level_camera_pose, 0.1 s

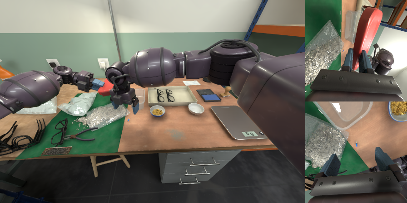R -126 324 365, 1 100 3, 94 1 -34, 94. L -280 277 486, 91 40 5, 40 -92 2, 19. Camera 412, 0 62 79, 100 0 0
R468581341501600503594501466094 L430569371591540505540408502019

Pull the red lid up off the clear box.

R468582341500600501594500466094 L430569371592540505540408502000
